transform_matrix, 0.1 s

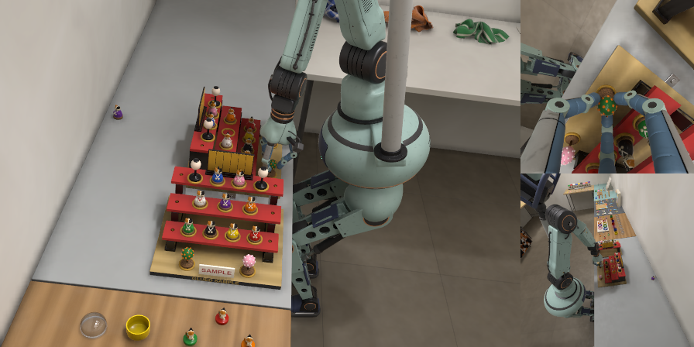R 196 244 795, 4 4 -100, 100 8 4, 24, tips 0 -20 146, 18 10 146, -17 10 146. Base. Camera 280 1530 1808, -3 -77 -63, -99 -5 11
matrix: -0.083 0.996 0.041 0.196 0.996 0.081 0.039 0.244 0.036 0.044 -0.998 0.795; gripper: 0.024; thumb: 0.000 -0.020 0.146; index: 0.018 0.010 0.146; middle: -0.017 0.010 0.146
base: 0.000 0.000 0.000

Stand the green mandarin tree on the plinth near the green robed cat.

gripper: 0.023; thumb: 0.000 -0.021 0.146; index: 0.019 0.011 0.146; middle: -0.018 0.011 0.146
